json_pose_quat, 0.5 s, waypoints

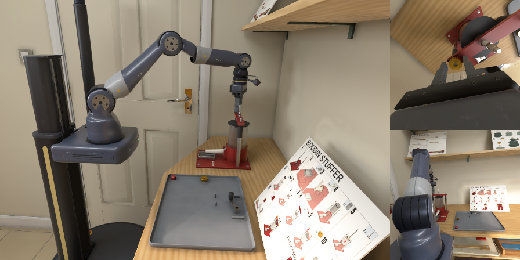R 650 190 242, 0 0 -100, -32 -95 0, 40. Base. Camera 507 -1006 546, -5 94 -33, 100 6 2
{"arm": {"position": [0.650, 0.190, 0.242], "rotation": [0.000, -0.986, 0.164, 0.002], "gripper": 0.040}, "base": [0.000, 0.000, 0.000]}

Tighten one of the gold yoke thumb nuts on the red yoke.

{"arm": {"position": [0.650, 0.189, 0.242], "rotation": [-0.001, -0.999, -0.035, 0.002], "gripper": 0.000}}
